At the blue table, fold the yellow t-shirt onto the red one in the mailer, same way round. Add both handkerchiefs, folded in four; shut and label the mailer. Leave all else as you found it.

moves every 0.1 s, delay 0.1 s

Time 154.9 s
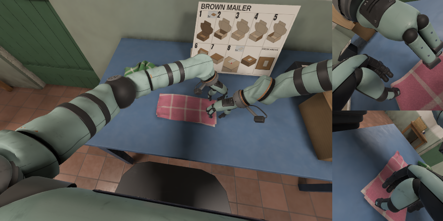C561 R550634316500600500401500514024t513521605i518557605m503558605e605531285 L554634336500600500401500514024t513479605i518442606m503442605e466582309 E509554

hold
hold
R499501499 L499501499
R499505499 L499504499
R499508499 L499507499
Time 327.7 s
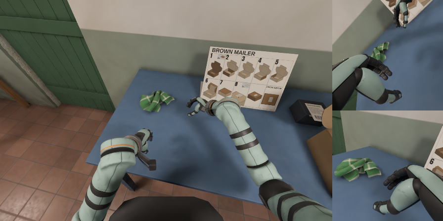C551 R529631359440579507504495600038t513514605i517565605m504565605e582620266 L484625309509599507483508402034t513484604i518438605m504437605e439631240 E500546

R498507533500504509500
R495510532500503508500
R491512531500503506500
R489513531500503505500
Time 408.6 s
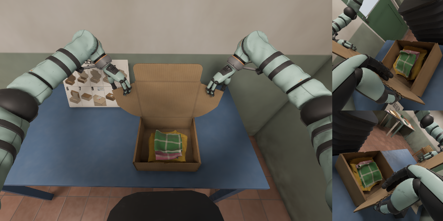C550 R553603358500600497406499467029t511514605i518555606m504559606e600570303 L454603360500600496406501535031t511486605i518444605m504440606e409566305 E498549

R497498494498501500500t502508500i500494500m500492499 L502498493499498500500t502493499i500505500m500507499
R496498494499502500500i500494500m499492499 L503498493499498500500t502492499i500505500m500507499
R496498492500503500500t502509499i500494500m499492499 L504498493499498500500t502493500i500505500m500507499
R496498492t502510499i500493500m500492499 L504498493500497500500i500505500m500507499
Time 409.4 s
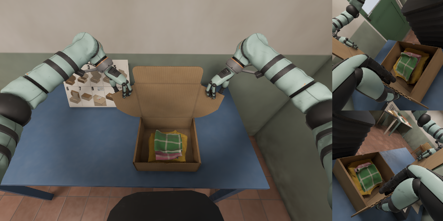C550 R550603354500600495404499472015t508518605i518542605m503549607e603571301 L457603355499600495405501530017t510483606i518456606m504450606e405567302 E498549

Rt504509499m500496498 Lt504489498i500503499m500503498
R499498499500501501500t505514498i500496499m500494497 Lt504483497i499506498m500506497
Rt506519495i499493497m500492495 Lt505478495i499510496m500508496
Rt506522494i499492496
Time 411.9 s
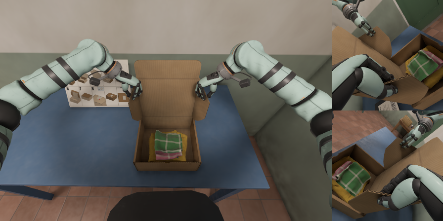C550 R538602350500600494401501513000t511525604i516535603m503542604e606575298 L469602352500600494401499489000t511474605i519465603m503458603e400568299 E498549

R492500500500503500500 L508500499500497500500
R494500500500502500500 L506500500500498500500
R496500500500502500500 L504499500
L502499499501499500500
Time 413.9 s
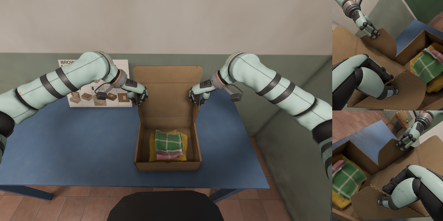C550 R531604344500600508402499519000t510525605i517535603m504540603e608578294 L475604346500600508401501484001t512476605i519465603m503458603e396571296 E498549

R500504492505500500500 L500503492505500500500
R500504492505499500500 L500504491505500500500
R499503492505500500500 L501504492504501500500
R499503493504500500500 L501503493504501500500
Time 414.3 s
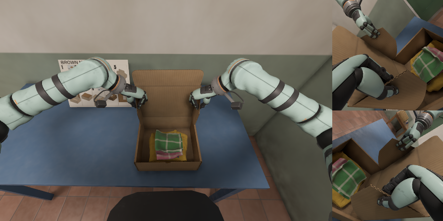C550 R531606341500599515402498518000t510525605i517535603m504540603e611581291 L475606342500599515401502483001t512476605i519465603m503458603e393572293 E498549

R500503495503500500500 L500502494503500500500
R500502496502500500500 L500502496502500499500
hold
hold
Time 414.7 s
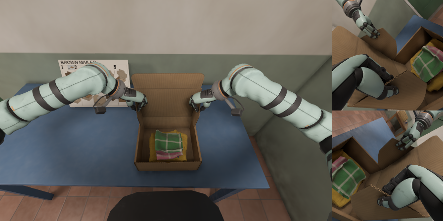C550 R531607339500598520402497519000t510525605i517535603m504540603e612582289 L475607340500598520401504484001t512476605i519465603m503458603e391574291 E498549

hold
R500502497502499500500 L500502496502500501500
R500504493505499500500 L500504493505500501500
R500506490507500500500 L500506489507501500500
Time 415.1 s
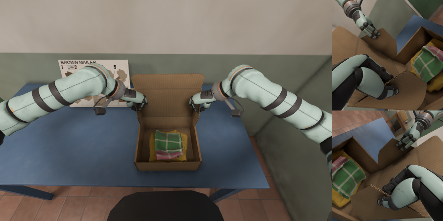C550 R531607338500598521402496518000t510525605i517535603m504540603e612583288 L475607339500598521401504484001t512476605i519465603m503458603e391574290 E498549

R500508487508500500500 L500508487508500499500
R500509486509500500500 L500509486508500500500
R500510487509500500500e502517483 L500510487509501500500
R500510488508499499500e501518483 L501510488509500500500t499486496
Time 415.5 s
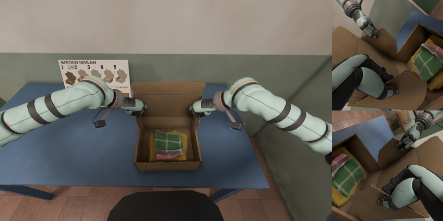C550 R531610334500595532402494518000t510525605i517535603m504540603e615587282 L475610335500595532401505484001t512476605i519465603m503458603e388578286 E498549

R499510488508499499500e501516483 L500511488509500500500
R499511489509500500500e501516481 L500511488509501500500
R499511488509500500500 L500511488508500500500
R499511488509500500500 L500512489508500500500
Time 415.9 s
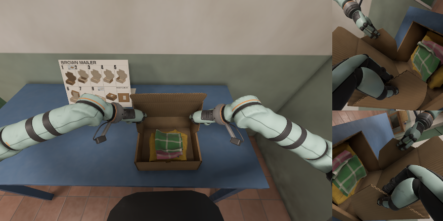C550 R531615329500590544402492517000t510525605i517535603m504540603e616594274 L475614330500589545401508485001t511476605i519465603m503458603e385584279 E498549

R500511489509500500500 L500511489509500500500
R500511489509500500500 L500511489509500500500
R499512489509499499500 L501512489509501500500
R499512490509499499500 L500513490509501500500
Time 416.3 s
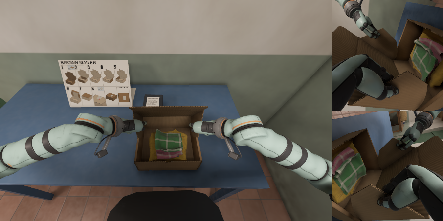C550 R531620324500583556402490516000t510525605i517535603m504540603e616601264 L474619325500583556401510486001t511476605i519465603m503458603e385592272 E498549

R500512490509500500500 L500513490509500500500
R500513490509500500500 L500513491509500500500
R499513491509500500500 L501513492509500500500
R499513492509500499500 L500514492509500500500
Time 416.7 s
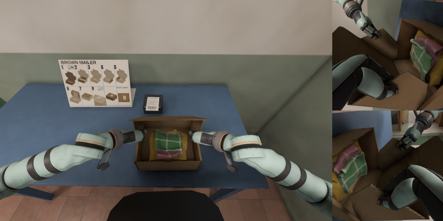C550 R531625321500575567402488514000t510525605i517535603m504540603e614607253 L475624321501575566401512488001t511476605i519465603m503458603e385599262 E498549

R500513492509500499500 L500514492509500500500
R500513492509500500500 L500514493509500500500
R499514493509500500500 L500515493509500501500
R499514494509500499500 L500515494509500501500t501486496i497506497
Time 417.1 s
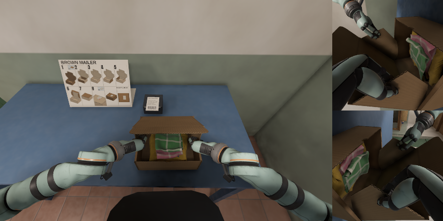C550 R531631318501565576402486513000t510525605i517535603m504540603e612611241 L474630318501565576402514489001t511476605i519465603m503458603e387606251 E498549

R500514494509500499500 L500515495509500500500
R500514495508500500500 L501515496508500500500
R499512496507500500500 L501513496508501500500i498507496
R499509497506499500500 L500510496506501500500
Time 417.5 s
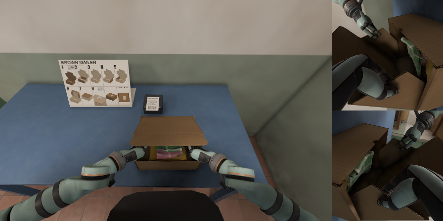C550 R531637316501555584402485511000t510525605i517535603m504540603e609614231 L475636316500555584402515491001t510475605i517465603m503458603e390612240 E498549

R500506497504499499500 L500507497504500501500
R500503498502500499500 L500504499
L500501499501500500500
hold
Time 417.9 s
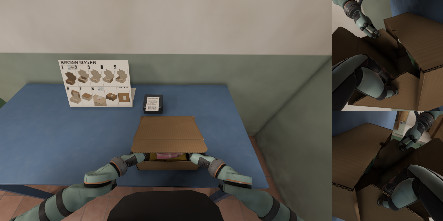C550 R531640314501549587402485510000t510525605i517535603m504540603e606615226 L475639315501549587401515492001t510475605i518465603m503458603e392614234 E498549

L500500500
Rt500509498i499495498 Lt501490497i498506497
Rt500503499i500498499 Lt500497499i499502499
Rt500499500i501500500m500501500 Lt500501500i500499500
Rt500499500i501501501m500502500 Lt500501500m500498500
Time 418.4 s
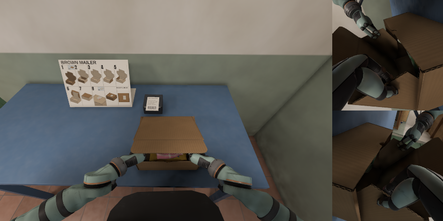C550 R531640314501549587402485510001t510524605i516535603m504540603e606615226 L474639315501549587401515492002t510476605i518465603m503458603e392614234 E498549

Rt500500499i500503501m500503500 Lt500501500i500498501m500497500
Rt500499499i500504501m500503500 Lt501501499i500497501m500496500
Rt500497500i500509502m500508501 Lt501503500i501492501m500493501
Rt502493499i500518502m500514501 Lt503508499i501481501m500487502
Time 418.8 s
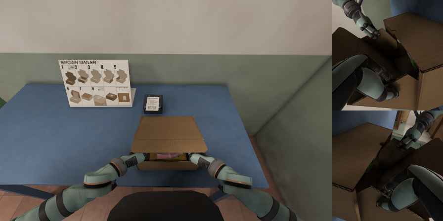C550 R531640314501549587402485510007t510520605i517537603m504543603e606615226 L474639315501549587401515492008t509480605i518463604m503456603e392614234 E498549

Rt503488499i500526502m500515501 Lt504513499i501476502m500484502
Rt504483498i500520501m500516501 Lt505513499i500478501m500485501
Rt504485499i500516500m499514501 Lt502507500
Rt502492499 Lt500499500i499494500m500495500
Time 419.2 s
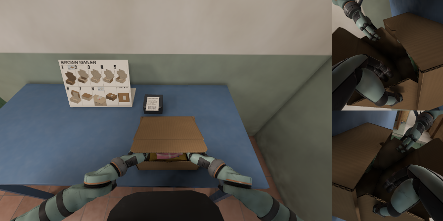C550 R531640314501549587402485510039t512507604i517560606m504559605e606615226 L474639315501549587401515493038t513491604i519441605m503440605e392614234 E498549

Rt500503500 Lt499494500
Rt499508501i500502500m500502500 Lt499493500
Rt499509501
Rt499506501
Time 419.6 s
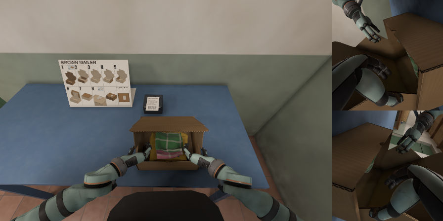C550 R531640314501549587402485510051t513504604i517568605m503568605e606615226 L475639315501549587401515493042t513489604i518435605m503435605e392614234 E498549

hold
Rt500502500
hold
R500499501 L500499501
L500499502
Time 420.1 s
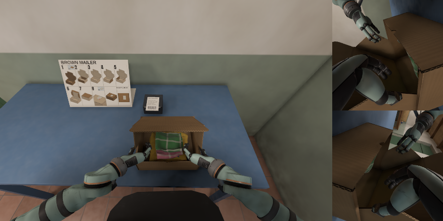C550 R531640314501549587402485510045t513510604i517568606m503568605e606615226 L475639315501549587401515492039t512487604i518435605m503435605e392614234 E498549

R501499501
hold
R500499500
hold
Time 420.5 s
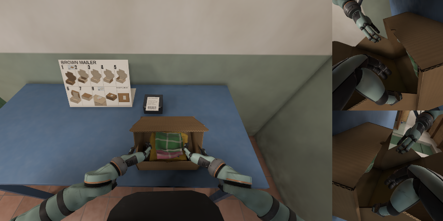C550 R531640315501549587402485510045t513510604i517568606m503568605e607615226 L474640316501549587401515492039t512487604i518435605m503435605e392614234 E498549

B497500500
B485500500
B469500500
B458500499
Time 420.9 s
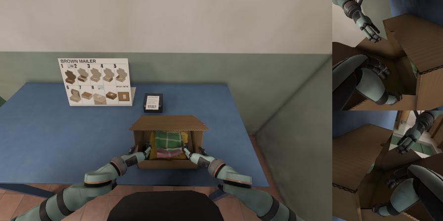C551 R531641313501550587402485510045t513510604i517568606m503568605e606615224 L475640314501550587401515492039t512487604i518435605m503435605e392614232 E498549

B454500499
B457500500
L500500503 B468500500
B485500500
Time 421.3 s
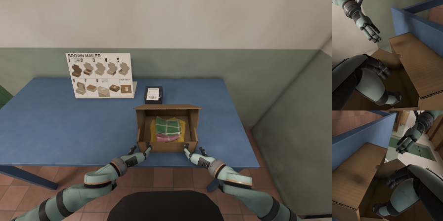C549 R531640316501548587402485509045t513510604i517568606m503568605e606615231 L474639317501548588401515493039t512487604i518435605m503435605e392614240 E498549

hold
hold
hold
hold
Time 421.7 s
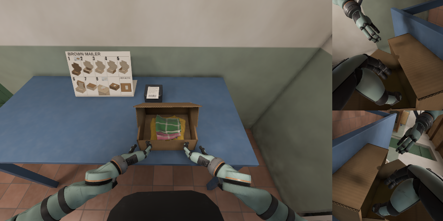C550 R531641315501550587402485510045t513510604i517568606m503568605e606615225 L475640316501550587401515492039t512487604i518435605m503435605e392614233 E498549

hold
hold
hold
hold
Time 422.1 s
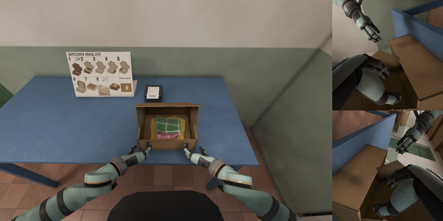C550 R531640315501549587402485509045t513510604i517568606m503568605e606615227 L474639316501549587401515493039t512487604i518435605m503435605e392614236 E498549

hold
R502498503498500500500t500502500i500498500m500498500 L498498501502501502500t500502500i500498500m500498500
R505495503497500500500t500505500i500495500m500495500 L497496499506503505500t500507500i500492500m500492500
R507493504495499500500 L495494499509505507500t500513500i500487500m500487500
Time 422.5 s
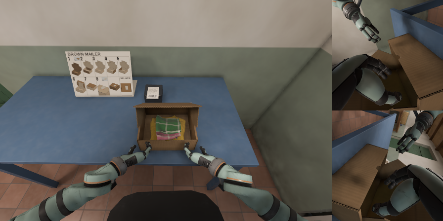C550 R531640315501551586402485510044t513511604i517567606m503568605e607615227 L474639316501547588401513494041t512488604i518434605m503434605e392614234 E498549

R508492505494499500500t500505500i500495500m500495500 L494493500510505508500t500517500i500483500m500483500
R509492507493500500500t500504500i500494500m500495500 L493494501510505509500t501518499i500483499m500482500
R510492508493500499500t500504500i500494500m500495500 L493494501511506509500
R509492508493499499500t500504500i500494500m500495500 L493494501511506509500
